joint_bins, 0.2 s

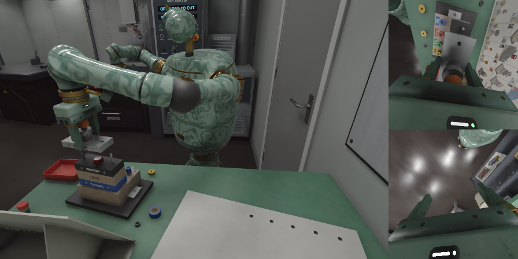R joints 37 102 -7 139 152 -117 85, 294 -362 185, 0 0 -100, 0 100 0, 110. L joints 109 25 -80 68 -137 134 119, 588 179 215, 0 0 -100, 82 58 0, 55. Torso joints 290. Base. Camera 659 780 497, -54 -72 -44, -79 61 -2

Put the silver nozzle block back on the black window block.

128 128 128 128 128 128 128 255 127 135 129 136 129 128 129 105 128 128 128 128
